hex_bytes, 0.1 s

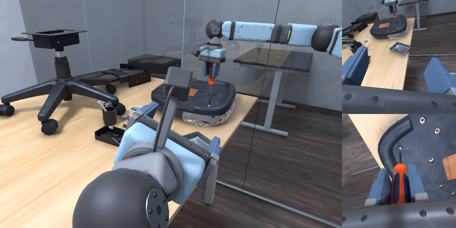R 173 260 976, -1 100 -1, -78 0 63, 29. L 16 173 308, 31 7 95, 87 38 -31, 94. Camera 492, 1 42 91, 100 -2 0

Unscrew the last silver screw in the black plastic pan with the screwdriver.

7FD7E58008068015AACA1800800800800800800000
